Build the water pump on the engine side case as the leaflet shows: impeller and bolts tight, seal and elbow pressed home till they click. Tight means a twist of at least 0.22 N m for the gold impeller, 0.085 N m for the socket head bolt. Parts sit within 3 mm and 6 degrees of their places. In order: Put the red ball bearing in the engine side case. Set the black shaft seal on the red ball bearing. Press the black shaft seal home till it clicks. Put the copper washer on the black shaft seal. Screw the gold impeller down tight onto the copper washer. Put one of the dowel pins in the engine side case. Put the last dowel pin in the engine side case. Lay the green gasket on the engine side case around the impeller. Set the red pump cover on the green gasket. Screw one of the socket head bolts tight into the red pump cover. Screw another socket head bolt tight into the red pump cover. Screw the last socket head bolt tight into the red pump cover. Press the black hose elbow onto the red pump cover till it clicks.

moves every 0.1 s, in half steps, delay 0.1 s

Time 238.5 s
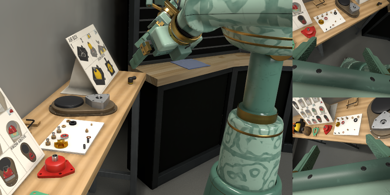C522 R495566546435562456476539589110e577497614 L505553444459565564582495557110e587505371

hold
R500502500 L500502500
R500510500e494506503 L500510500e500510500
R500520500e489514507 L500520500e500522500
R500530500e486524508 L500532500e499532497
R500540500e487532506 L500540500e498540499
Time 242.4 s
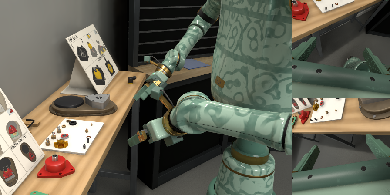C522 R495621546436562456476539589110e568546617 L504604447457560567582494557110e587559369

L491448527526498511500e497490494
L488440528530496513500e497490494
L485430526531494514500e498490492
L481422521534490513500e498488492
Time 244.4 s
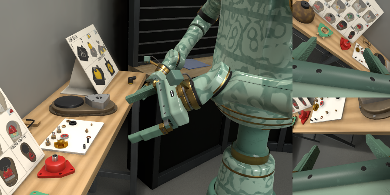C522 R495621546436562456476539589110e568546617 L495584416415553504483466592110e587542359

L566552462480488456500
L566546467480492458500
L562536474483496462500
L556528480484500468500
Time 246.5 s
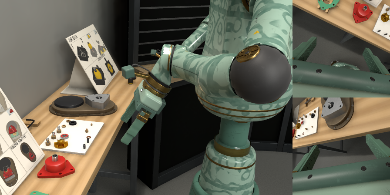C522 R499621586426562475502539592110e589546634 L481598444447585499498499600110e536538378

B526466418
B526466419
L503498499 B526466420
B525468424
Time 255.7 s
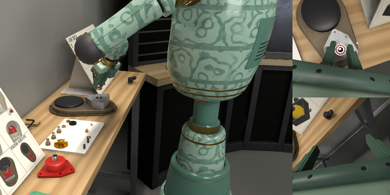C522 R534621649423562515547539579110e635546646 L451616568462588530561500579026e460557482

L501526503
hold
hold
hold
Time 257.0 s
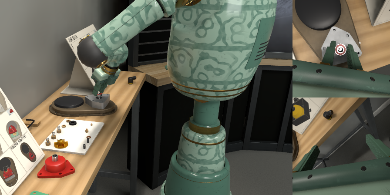C522 R534621649423562515547539579110e635546646 L452624569462588530561500579026e462559482

L502510501
L500510500
hold
L500502500
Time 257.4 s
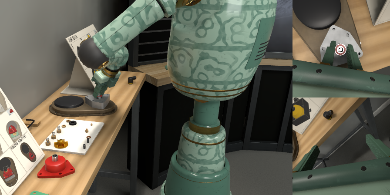C522 R534621649423562515547539579110e635546646 L452627569462587530561499579026e463560483

hold
hold
L501500498500500500510
L501500498500500500508
L499498497
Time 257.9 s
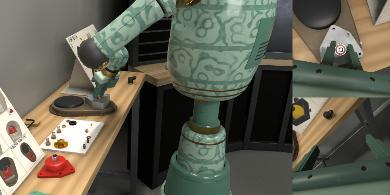C522 R534621649423562515547539579110e635546646 L452627569462587530561499579035e463560483

L497478494
L493454484
L482456455500496500500
L472474421500492500500
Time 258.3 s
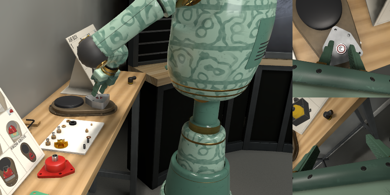C522 R534621649423562515547539579110e635546646 L451621566461587530561499579034e461556478

L466494404500490500500
L464504400500488500500
L464510400500488500500
L465510401500488500500
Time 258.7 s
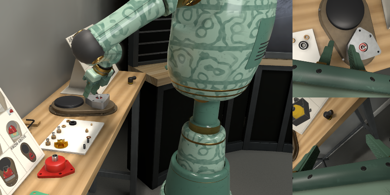C522 R534621649423562515547539579110e635546646 L444620547459587527554499584034e462549461

L465516405500488500500
L468524412500490500500
L477532436500492500500
L490534466
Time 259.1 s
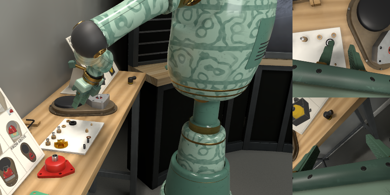C522 R534621649423562515547539579110e635546646 L437624527457587524548499588034e466542450

L496524486
L499510497
hold
hold
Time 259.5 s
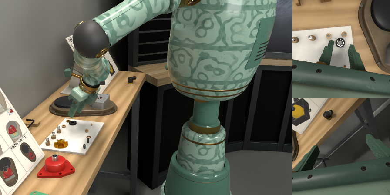C522 R534621649423562515547539579110e635546646 L436628525457587524547499588034e466543450

L490520506
L480540511498500499500
L481542509
L488532505
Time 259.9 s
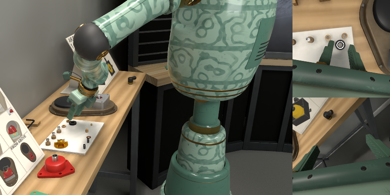C522 R534621649423562515547539579110e635546646 L434634526458588523547499588034e466547453

L496518502
L500506500
hold
hold
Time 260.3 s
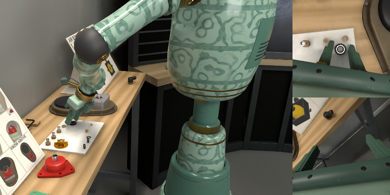C522 R534621649423562515547539579110e635546646 L433637527458588523547499588034e466548455

L500500500500500500465
hold
hold
hold
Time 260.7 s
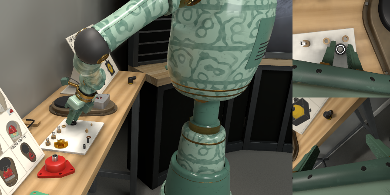C522 R534621649423562515547539579110e635546646 L433637527458588523547499588026e466548455

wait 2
L500472500
L501442503
L506422513500502500500
L516422532500506500500
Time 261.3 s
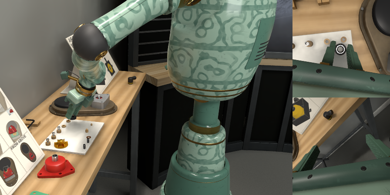C522 R534621649423562515547539579110e635546646 L433627528458587524547499588026e465544452

L525436556500510500500
L534458576500510500500
L542476587500510500500
L542488590500510500500
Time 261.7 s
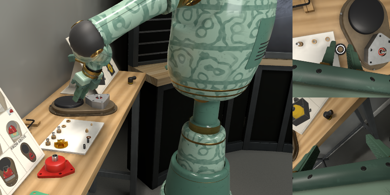C522 R534621649423562515547539579110e635546646 L440617542459587527553499585026e462546459

L542494590500510500500e484532574
L542496590500510500500e488532579
L540500586500510500500
L538506578500508500500
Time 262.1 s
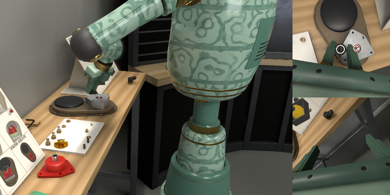C522 R534621649423562515547539579110e635546646 L448617561461587529559500581026e459553475

L527516553
L515522530500502500500
L506518510
hold
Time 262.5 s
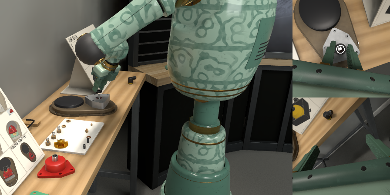C522 R534621649423562515547539579110e635546646 L452620569462588530561500579026e460557482

hold
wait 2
L500502500
L500504500
L500508500
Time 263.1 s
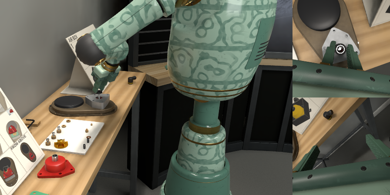C522 R534621649423562515547539579110e635546646 L452621569462587530561500579026e461557482

L500510500
L502510501
L500510500
L500512500
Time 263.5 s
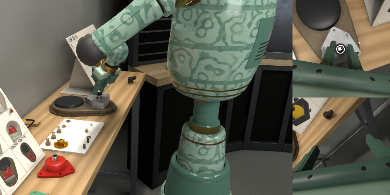C522 R534621649423562515547539579110e635546646 L452623569462588530561500579026e461558483

L500512500
L503510499
L501510498
L501512498
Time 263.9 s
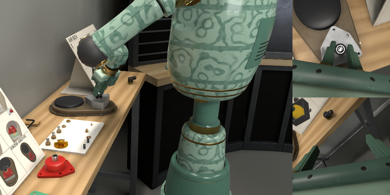C522 R534621649423562515547539579110e635546646 L452625569462588530561500579026e462559483

hold
L500502500
hold
hold
L500498500502500501510
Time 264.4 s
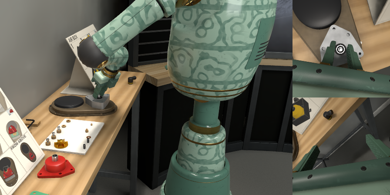C522 R534621649423562515547539579110e635546646 L452627569462588530561500579026e462559483

L500498500502500501508
hold
hold
L500496500
L500490500
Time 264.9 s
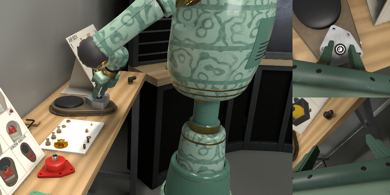C522 R534621649423562515547539579110e635546646 L452627569462587530561499579034e462559483

L498488499
L500492500
L500496500
hold
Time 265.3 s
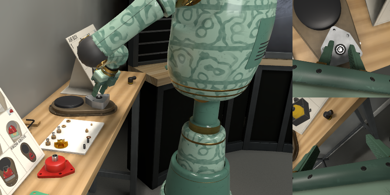C522 R534621649423562515547539579110e635546646 L452625569462587530561499579034e462559483

L500498500500500500483
hold
hold
hold
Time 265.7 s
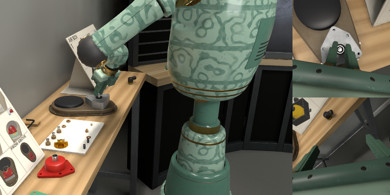C522 R534621649423562515547539579110e635546646 L452625569462587530561499579017e462559483

L500500500
L500506500
L500514500
L501516498
L501516498
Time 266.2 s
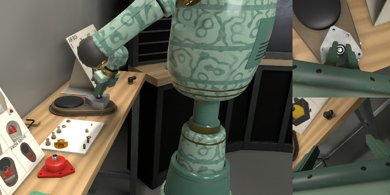C522 R534621649423562515547539579110e635546646 L452626569461587531561499579017e462559483

L501518498
L501522498
hold
hold
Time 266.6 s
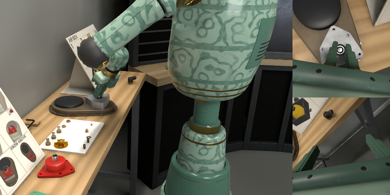C522 R534621649423562515547539579110e635546646 L452627569460586531561499579017e462560483

L497500501500500500500
hold
hold
L500502500
hold
